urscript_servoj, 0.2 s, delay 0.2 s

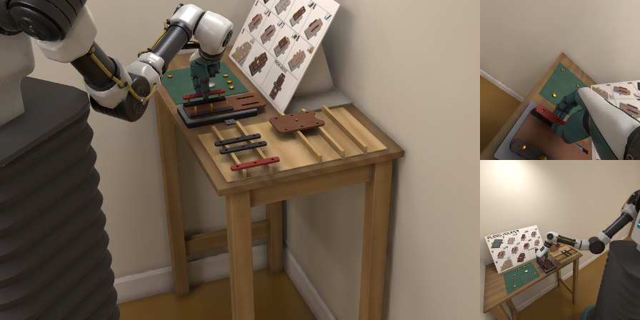R joints 34 -8 73 18 -78 -45, 593 -93 46, 4 -1 -100, 68 74 2, 12, tips 14 32 124, 24 59 126, 6 59 126, -10 41 58, -22 42 52. Torso joints 438. Base. Camera -885 -1052 851, 75 44 -50, 48 -87 -4
servoj([0.5850, -0.1369, 1.2750, 0.3186, -1.3561, -0.7819])
rq_move(223)
set_thumb([0.014, 0.032, 0.124])
set_index([0.024, 0.059, 0.126])
set_middle([0.006, 0.059, 0.126])
set_ring([-0.010, 0.041, 0.058])
set_little([-0.022, 0.042, 0.052])
set_torso([0.438])
set_base([0.000, 0.000, 0.0000])

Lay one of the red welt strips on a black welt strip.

servoj([0.5813, -0.1337, 1.2476, 0.3245, -1.3266, -0.7935])
rq_move(255)
set_thumb([0.015, 0.040, 0.122])
set_index([0.023, 0.054, 0.124])
set_middle([0.006, 0.055, 0.124])
set_ring([-0.011, 0.042, 0.057])
